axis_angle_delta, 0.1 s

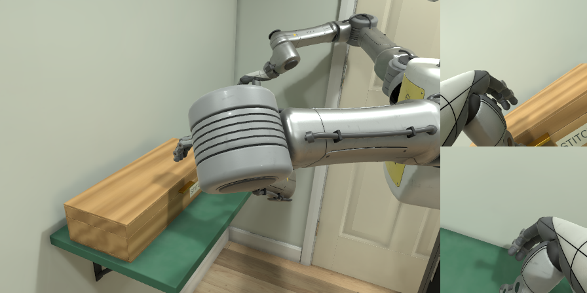R 592 -372 167, 18 8 -98, 92 -36 14, 47, tips 13 19 134, 25 82 136, 7 82 136, -12 83 132. L 581 140 135, 61 -6 -79, -78 8 -62, 66, tips 12 -10 134, 25 -92 135, 7 -92 135, -12 -93 131. Base. Camera 296 808 498, 29 -87 -39, -95 -32 3

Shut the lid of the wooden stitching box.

right gripper: 4.7; thumb: 0.0 0.0 0.0; index: 0.0 0.0 0.0; middle: 0.0 0.0 0.0; ring: 0.0 0.0 0.0
left position: 0.3 -0.1 1.8; rotation: 0.17 0.99 0.00 6.1; gripper: 7.4; thumb: -0.1 0.5 -0.1; index: 0.0 -0.5 0.0; middle: 0.0 -0.4 0.0; ring: 0.0 -0.4 0.0
base: 0.0 0.0 0.0
